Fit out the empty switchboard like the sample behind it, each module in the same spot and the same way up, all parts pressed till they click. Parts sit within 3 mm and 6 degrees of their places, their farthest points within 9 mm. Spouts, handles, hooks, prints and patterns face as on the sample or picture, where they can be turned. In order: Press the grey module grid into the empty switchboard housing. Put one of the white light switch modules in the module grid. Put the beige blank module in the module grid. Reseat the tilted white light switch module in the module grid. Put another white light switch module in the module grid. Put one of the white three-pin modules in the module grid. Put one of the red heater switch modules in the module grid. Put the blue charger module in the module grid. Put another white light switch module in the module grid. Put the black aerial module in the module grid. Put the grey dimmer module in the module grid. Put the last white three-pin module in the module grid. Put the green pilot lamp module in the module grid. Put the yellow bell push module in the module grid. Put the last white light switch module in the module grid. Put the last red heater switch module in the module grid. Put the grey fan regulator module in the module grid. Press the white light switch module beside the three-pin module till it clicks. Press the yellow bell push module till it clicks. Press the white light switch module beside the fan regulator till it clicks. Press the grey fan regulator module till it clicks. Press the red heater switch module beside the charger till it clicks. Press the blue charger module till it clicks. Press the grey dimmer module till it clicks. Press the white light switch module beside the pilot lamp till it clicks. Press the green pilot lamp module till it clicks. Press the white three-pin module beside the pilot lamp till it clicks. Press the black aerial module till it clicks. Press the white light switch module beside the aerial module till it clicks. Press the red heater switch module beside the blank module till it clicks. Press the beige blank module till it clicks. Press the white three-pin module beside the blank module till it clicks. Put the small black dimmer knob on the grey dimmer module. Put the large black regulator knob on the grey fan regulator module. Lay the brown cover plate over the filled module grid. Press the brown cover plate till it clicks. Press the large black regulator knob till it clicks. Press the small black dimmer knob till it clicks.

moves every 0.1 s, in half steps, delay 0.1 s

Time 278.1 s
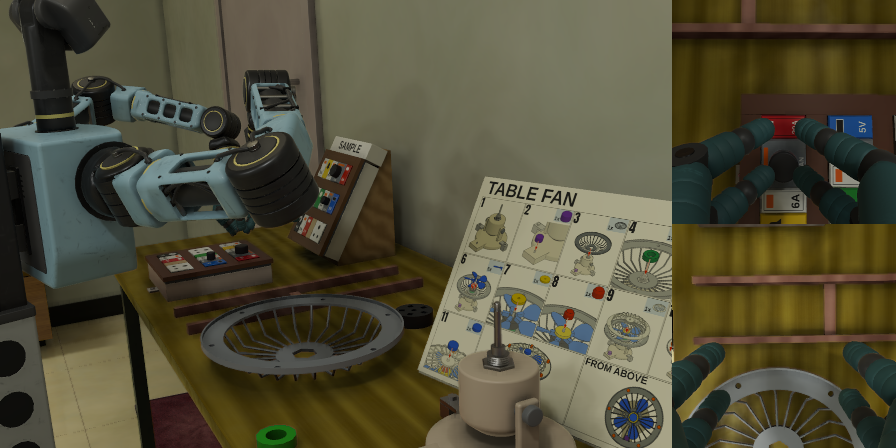C514 R470571570488595528592499540077t519453631i519547631m481548632r481453631e476544482 L448593640516591462408500460013t519515631i519486631m481486631r481515631e367528684

R552478408
R539490431492500497500
R522498458
hold
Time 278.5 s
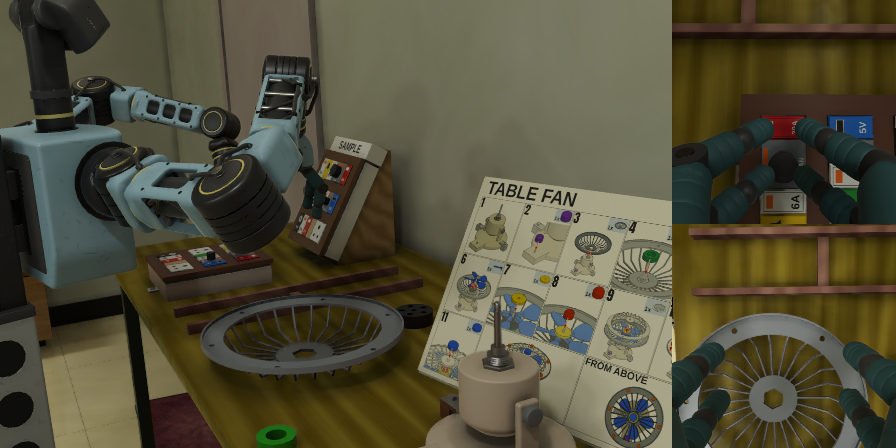C514 R478568557489596525592500540077t519453631i519547631m481548632r481453631e469548476 L448593640516591462408500460013t519515631i519486631m481486631r481515631e367528684

hold
R498498498498500500500
R498498500
L498500500
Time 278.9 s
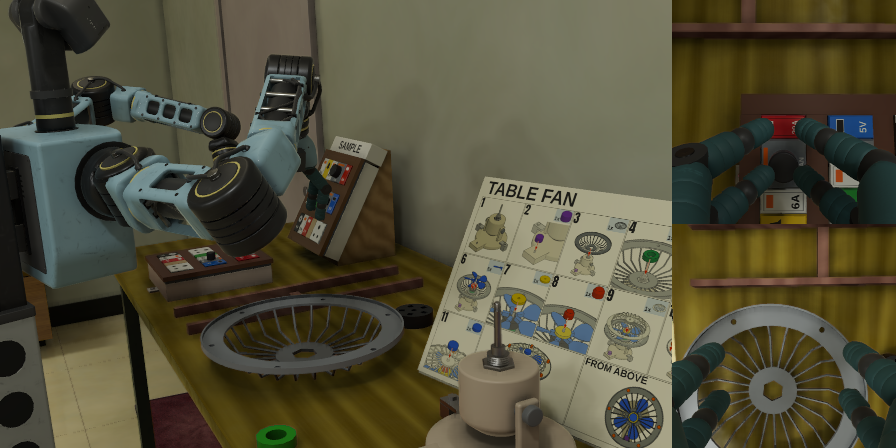C514 R478568556490597524592500540077t519453631i519547631m481548632r481453631e469548475 L448593640516591462408500460013t519515631i519486631m481486631r481515631e367528684

hold
hold
L498500500
hold
L498500500
hold
L498500500
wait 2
L498504500t500495500i500505500m500505500r500495500
L498506500
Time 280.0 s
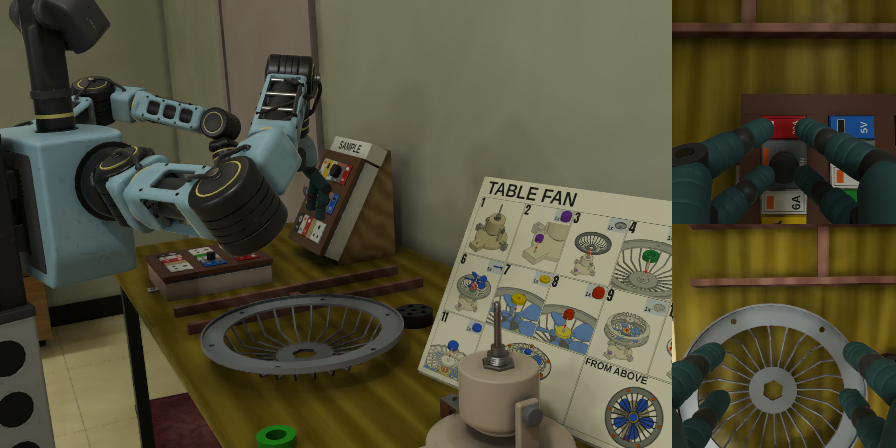C514 R478568556490597524592500540077t519453631i519547631m481548632r481453631e469548476 L448593640516591462408500460011t519514631i519486631m481486631r481514631e367528684

L498510500t500498500i500502500m500502500r500498500
L498510500t500493497i500511496m500511496r500489496
L498512500t500499500i500501500m500501500r500499500
L498512500
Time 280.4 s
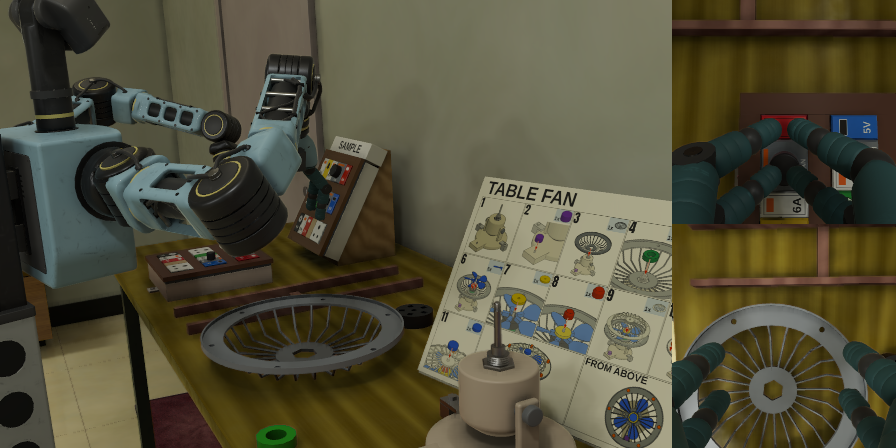C514 R478568556490597524592500540077t519453631i519547631m481548632r481453631e469548476 L448595640516591462408500460000t519508630i519493630m481493630r481507630e368529684

L498512500
L498512500
L496514499
L496518499
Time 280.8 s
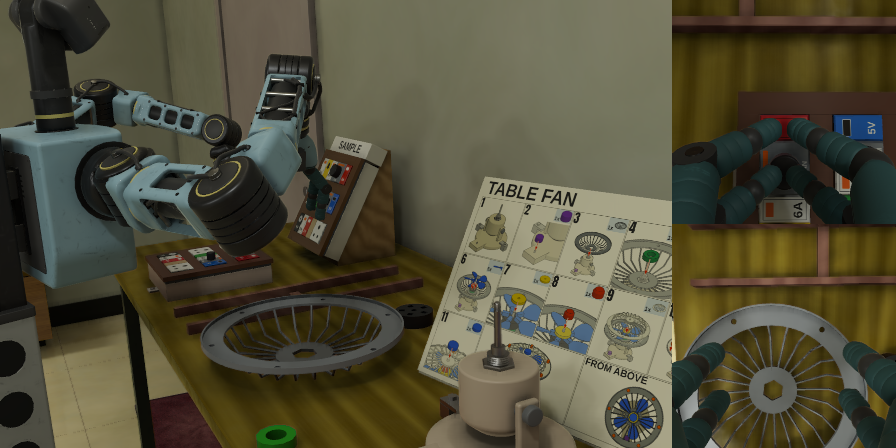C514 R478568556490597524592500540077t519453631i519547631m481548632r481453631e469548476 L448597640516591462408500460003t519509631i519491631m481491631r481509631e368530684

L496526501
L498532502e508506499
L498534502
L498534502
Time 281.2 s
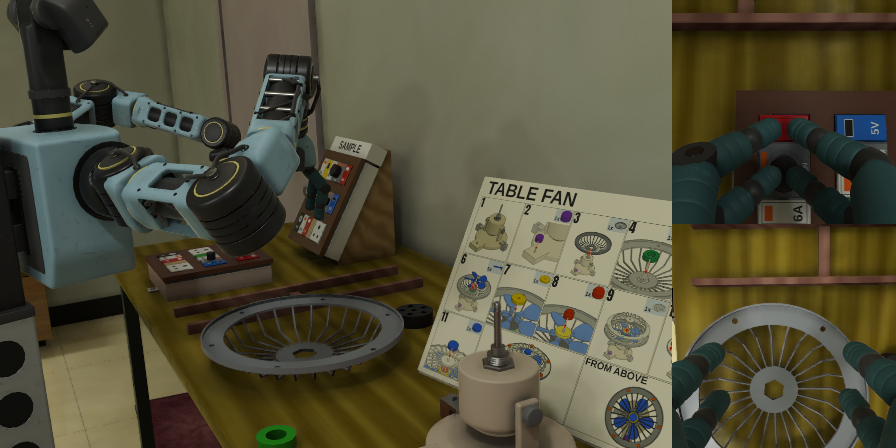C514 R478568555490597524592500540077t519453631i519547631m481548632r481453631e469548476 L448599639517591463408501460003t519509631i519491631m481491630r481510630e369530684

Lr500500502
Lm500499502
hold
Lr500500503
L497516504m500500503
L497488504r500501503
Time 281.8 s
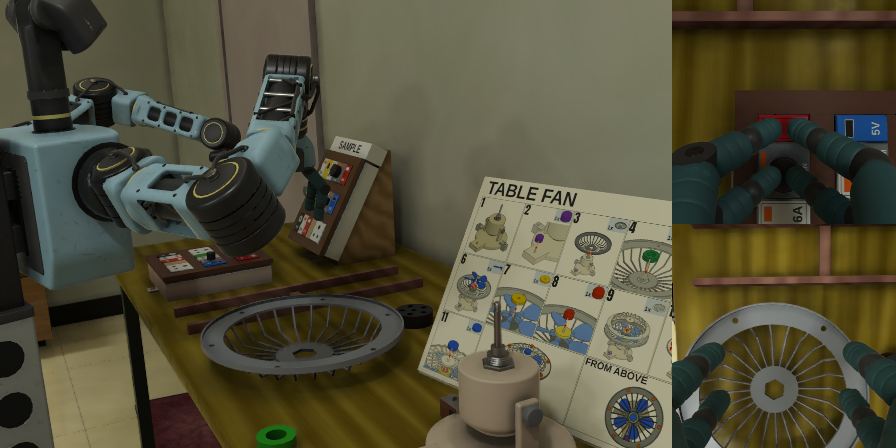C514 R477568555490597524592500540077t519453631i519547631m481548632r481453631e469548476 L448599639517592464408501460003t519509631i519491631m481490630r481509630e369529684

L485470494
L461462477498498500500
L433466457m500500499r500501500
L415488442r500500499e447484505
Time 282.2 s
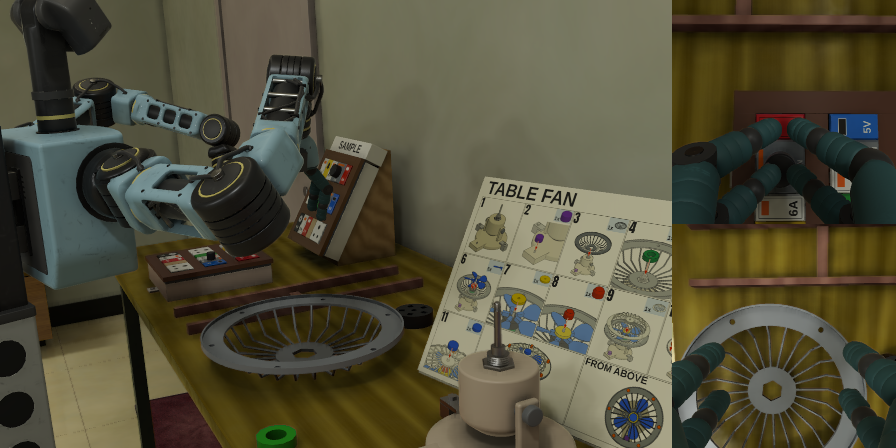C514 R479569557489597524592500540077t519453631i519547631m481548632r481453631e469548476 L445595638516592463408500460003t519509631i519491631m481490633r481510633e364527684

L424512450e459492505
L452532469e481502504
L477544487e499510504
L490550497e512518504
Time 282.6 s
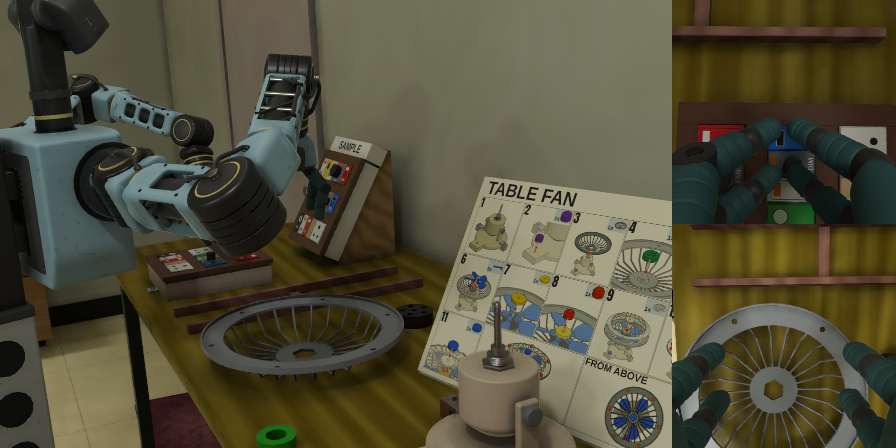C514 R478568556490597524592500540077t519453631i519547631m481548632r481453631e469548476 L434597630517592464409501460003t519509631i519491631m481491631r481510632e359527685

L496542497e512514504
L496532499e508510503
hold
hold
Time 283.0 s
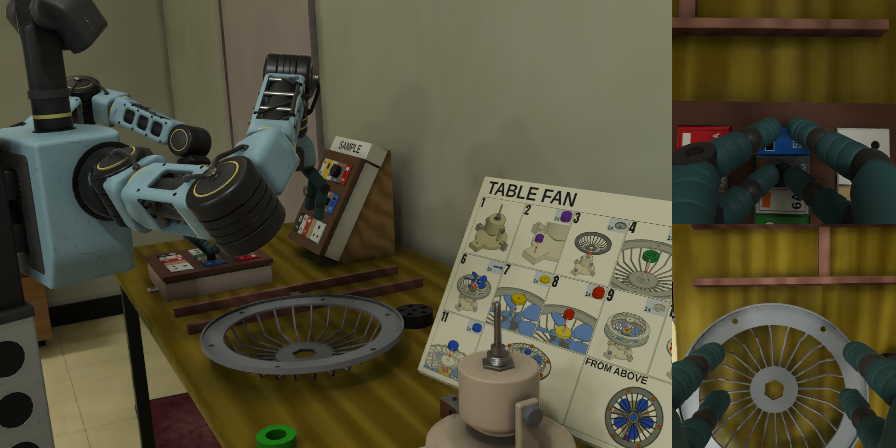C514 R477568555490597524592500540077t519453631i519547631m481548632r481453631e469548476 L433600630517592464409501459003t519509631i519491631m481488631r481507629e360527685

Lm500503500r500503503
Lm500504500r500504504
L500522502t500507500i500493500m500497500r500511504
L500502502t500519500i500481500m500483500r500526504
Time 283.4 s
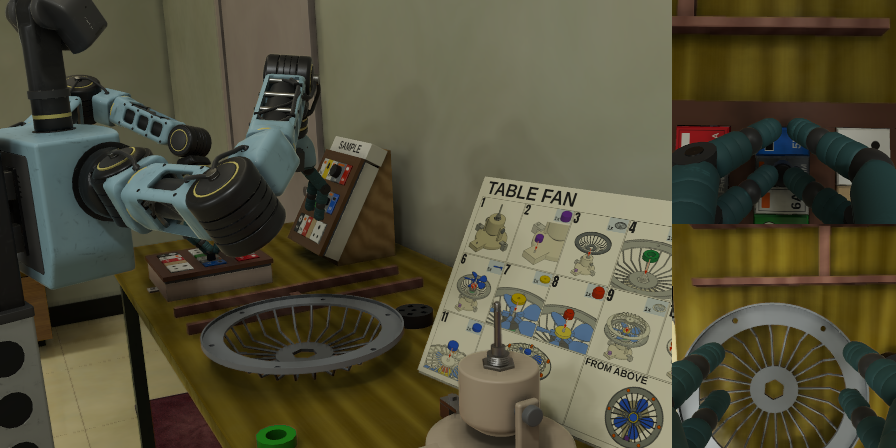C514 R478568555490597524592500540077t519453631i519547631m481548632r481453631e469548476 L433600630516592465409501459005t519511631i519489631m481488631r481508629e360527685

L499476504t500529500i500471500m500467499r500544502
L493452507t500530500i500468500m500458497r500557498
L481430510m500475498r500530497
L455422522m500490499r500506498
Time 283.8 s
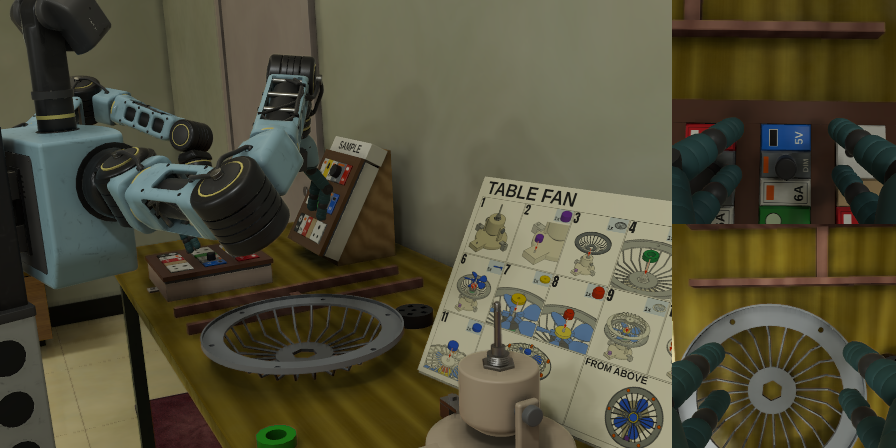C514 R478569556489597524592500540077t519453631i519547631m481548632r481453631e469548476 L433594631516592463409500459069t519543632i519458632m481452630r481555630e357527685

L435416538m500501501r500493501e407500500
L416412554e383512497
L406414558r500495501e380526492
L408424557e390536490
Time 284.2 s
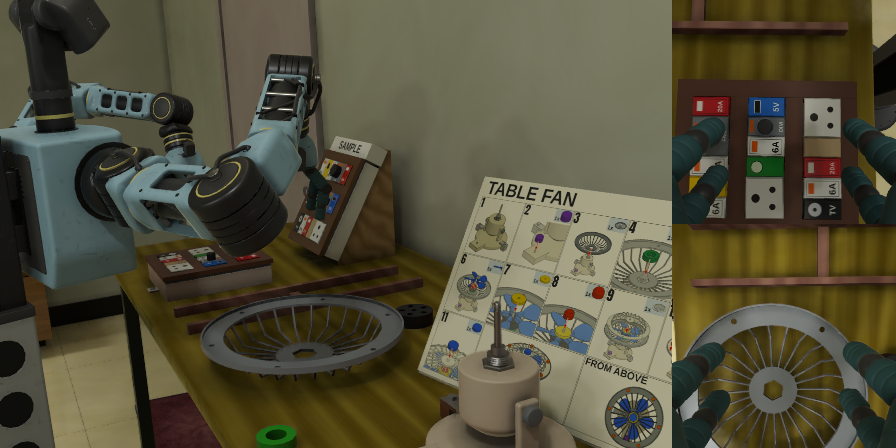C514 R478568556489597524592500540077t519453631i519547631m481548632r481453631e469548476 L421580638517591463409501459077t519547632i519453631m481453631r481548631e339528685

L415438549e409538486
L432460542500502502500
L447480531
L467492518
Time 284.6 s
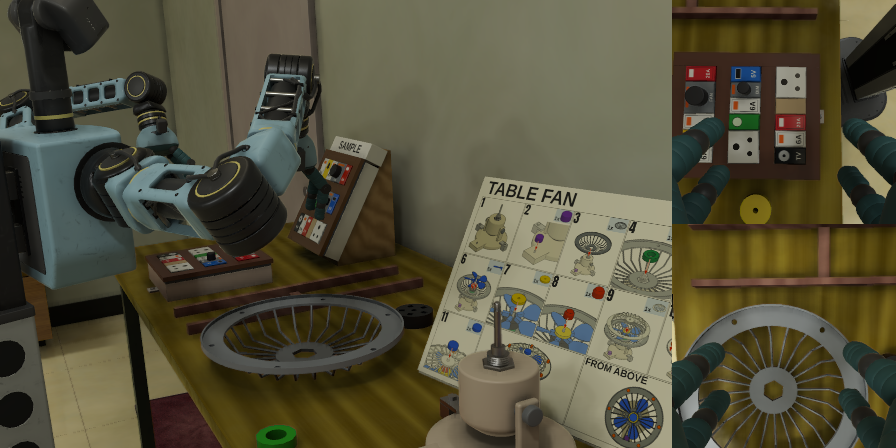C514 R478568556490597524592500540077t519453631i519547631m481548632r481453631e469548476 L409572646517591463409501460078t519547632i519453631m481453631r481547631e325535682

hold
hold
hold
L498500500
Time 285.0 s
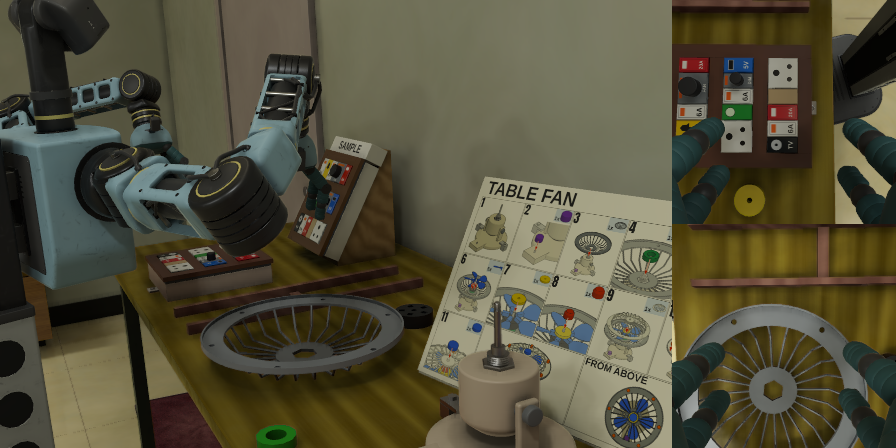C514 R478568556490597524592500540077t519453631i519547631m481548632r481453631e469548476 L407572647517591463408500460078t519547632i519453631m481453631r481547631e324536682

hold
hold
hold
hold
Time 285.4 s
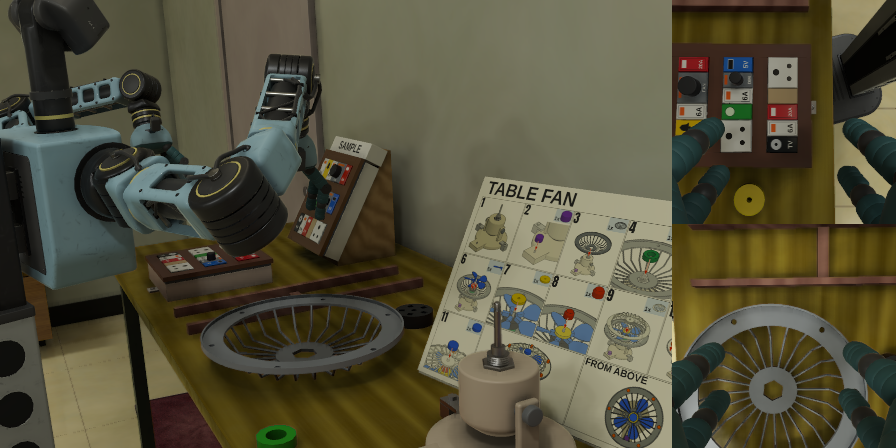C514 R478568556490597524592500540077t519453631i519547631m481548632r481453631e469548476 L407572647516591463408500460078t519547632i519453631m481453631r481547631e324536682

hold
hold
hold
hold
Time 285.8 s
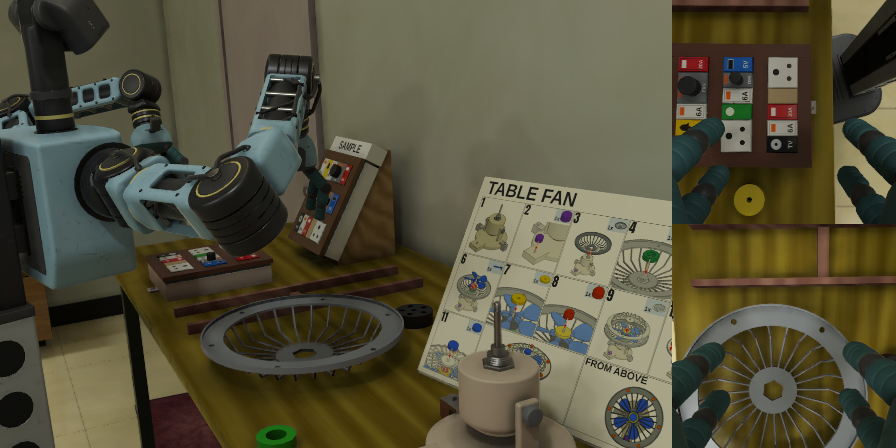C514 R478568556490597524592500540077t519453631i519547631m481548632r481453631e469548476 L407572647516591463408500460078t519547632i519453631m481453631r481547631e324536682

done
